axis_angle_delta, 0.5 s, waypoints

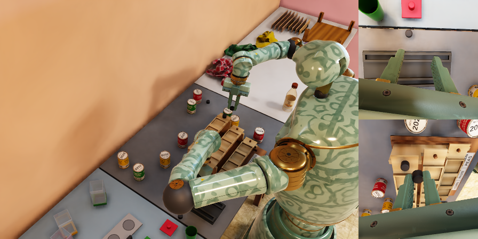R 450 -132 179, -6 24 -97, -97 -26 -1, 17. L 396 293 114, 8 42 -90, 98 -20 0, 46. Base. Camera 27 892 1142, 41 -59 -70, -81 -58 2

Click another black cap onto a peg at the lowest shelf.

right position: 0.3 0.0 -0.2; rotation: -0.03 1.00 0.03 0.3; gripper: 0.0
left position: 0.2 0.0 -0.2; rotation: 0.18 0.82 -0.54 0.2
base: -1.1 0.0 -0.1
